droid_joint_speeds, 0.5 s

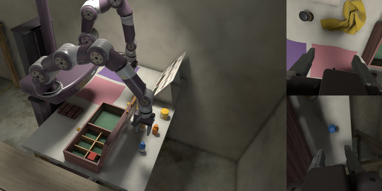R joints -7 51 6 81 0 40 -83, 552 -127 204, 5 0 -100, 100 1 5, 50. L joints 19 6 39 121 1 13 -20, 303 270 211, 1 0 -100, -1 -100 0, 94. Torso joints 822. Base. Camera 718 -823 1060, -20 73 -66, 93 35 11

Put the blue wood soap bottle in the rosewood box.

[-0.09, 0.44, 0.02, -0.34, 0.00, -0.03, 0.09, 0.46, 0.00, 0.00, 0.00, 0.00, 0.00, 0.00, 0.00, 0.00, 0.000, 0.000, 0.000, 0.000]
